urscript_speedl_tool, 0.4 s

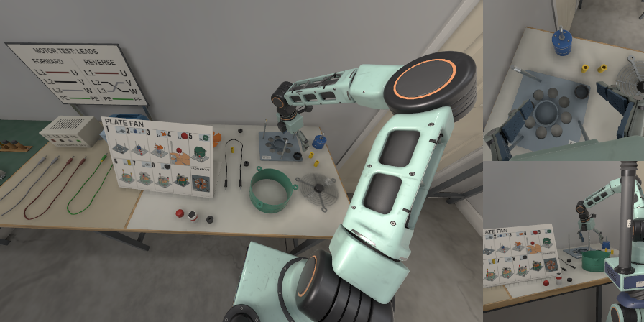R 256 551 557, 40 91 14, 46 -7 -89, 138. Base. Camera 630, 0 79 62, 100 0 0

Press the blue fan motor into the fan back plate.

speedl(in_tool([-0.073, -0.107, -0.023, 0.33, -0.13, -0.58]), a=5)
rq_move(0)
set_base([0.000, 0.000, 0.000])
